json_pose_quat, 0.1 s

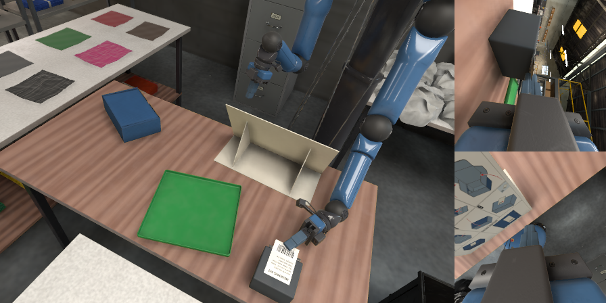R 405 -164 217, 26 0 -97, 2 -100 0, 0. L 658 377 77, 100 -2 -6, 6 0 100, 0. Base. Camera 1128 533 863, -49 -52 -70, -80 58 12
{"right": {"position": [0.405, -0.164, 0.217], "rotation": [0.000, -0.991, -0.011, -0.130], "gripper": 0.000}, "left": {"position": [0.658, 0.377, 0.077], "rotation": [0.490, 0.519, 0.511, 0.480], "gripper": 0.000}, "base": [0.000, 0.000, 0.000]}

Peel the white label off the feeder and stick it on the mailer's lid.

{"left": {"position": [0.651, 0.373, 0.087], "rotation": [0.486, 0.522, 0.512, 0.478]}}
